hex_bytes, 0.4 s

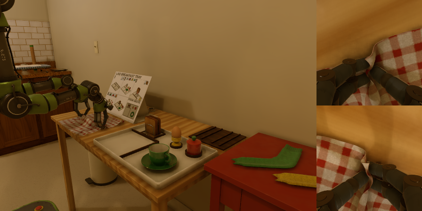R -320 423 1133, 0 100 2, -39 1 -92, 0, tips 0 -9 146, 12 8 147, -12 6 147. L -499 424 1335, 1 100 0, 97 -1 23, 0, tips 0 10 145, 12 -8 146, -12 -5 147. Base. Camera 1201, 0 27 96, 100 2 0

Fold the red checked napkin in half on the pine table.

7FD7FC7F7800800800FEC80081B7F28007DF7FB8007DD7F2800800800800800800FFF8007DA7F380081E7F780081D800800800800
